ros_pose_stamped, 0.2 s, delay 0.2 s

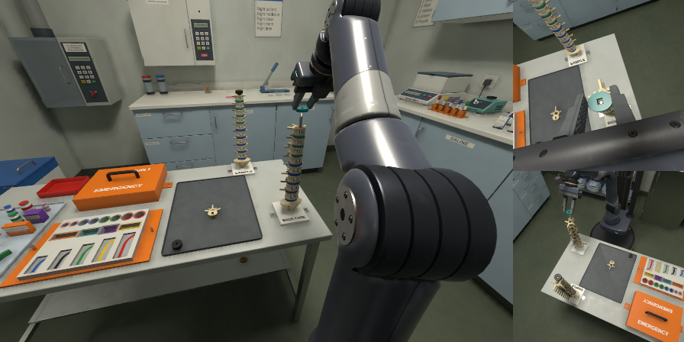R 543 -111 409, 64 1 -77, 0 -100 -1, 34. Base. Head -12 32. Camera 28 134 540, 83 -18 -53, -21 -98 0
pose: {position: {x: 0.5435, y: -0.1107, z: 0.4093}, orientation: {x: -0.941, y: -0.001, z: -0.338, w: 0.003}}
gripper: {position: 0.0339}
base: {forward: 0.0000, left: 0.0000, turn_left: 0.000}
head: {pan: -0.217, tilt: 0.559}

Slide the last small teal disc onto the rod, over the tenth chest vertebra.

pose: {position: {x: 0.5437, y: -0.1094, z: 0.4005}, orientation: {x: -0.941, y: 0.003, z: -0.338, w: 0.001}}
gripper: {position: 0.0244}
